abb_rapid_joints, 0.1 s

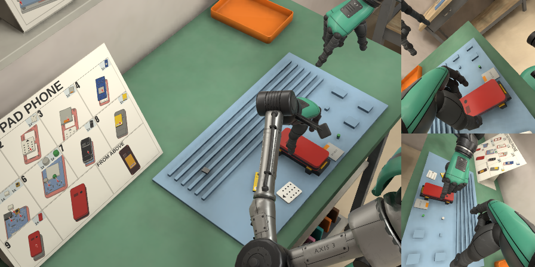R joints 91 75 -86 124 101 -57 -18, 399 -166 179, -2 -1 -100, 42 91 -2, 72, tips 15 -12 123, 15 106 124, 6 44 74, -10 40 67, -22 39 60. L joints 44 38 -53 115 75 -73 -30, 368 15 72, -1 0 -100, 0 100 0, 45, tips 15 -6 125, 15 -88 125, 6 -44 74, -10 -40 66, -21 -39 60. Torso joints 299. Base. Camera -29 835 1180, 41 -48 -78, -77 -64 -1
T_ROB_R: MoveAbsJ [91.0,74.6,-85.8,124.2,101.4,-57.3,-18.3], vmax, fine, tool0;
T_ROB_R: g_MoveTo 71.9;
T_ROB_R: Set_thumb [15.2,-12.3,123.0];
T_ROB_R: Set_index [15.5,105.5,123.8];
T_ROB_R: Set_middle [6.0,43.7,74.2];
T_ROB_R: Set_ring [-10.1,40.3,66.6];
T_ROB_R: Set_little [-21.6,38.8,59.8];
T_ROB_L: MoveAbsJ [44.5,38.3,-53.1,115.1,75.3,-73.4,-30.2], vmax, fine, tool0;
T_ROB_L: g_MoveTo 45.0;
T_ROB_L: Set_thumb [14.8,-5.6,124.5];
T_ROB_L: Set_index [15.0,-87.7,125.3];
T_ROB_L: Set_middle [6.0,-43.6,74.5];
T_ROB_L: Set_ring [-9.6,-40.3,65.6];
T_ROB_L: Set_little [-21.2,-39.0,59.7];
Set_torso [299.2];
Set_base [0.0,0.0,0.0];

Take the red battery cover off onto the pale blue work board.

T_ROB_R: g_MoveTo 71.7;
T_ROB_R: Set_thumb [14.9,-12.0,123.1];
T_ROB_R: Set_index [15.4,105.7,123.9];
T_ROB_R: Set_middle [5.9,43.5,74.8];
T_ROB_R: Set_ring [-10.2,39.6,66.8];
T_ROB_R: Set_little [-21.4,38.8,59.7];
T_ROB_L: MoveAbsJ [44.3,38.3,-53.3,115.1,75.0,-73.1,-30.6], vmax, fine, tool0;
T_ROB_L: g_MoveTo 44.5;
T_ROB_L: Set_thumb [14.8,-5.8,124.6];
T_ROB_L: Set_index [15.0,-87.3,125.3];
T_ROB_L: Set_middle [6.0,-43.6,74.6];
T_ROB_L: Set_little [-21.0,-39.2,59.6];
Set_base [0.3,0.0,0.0];
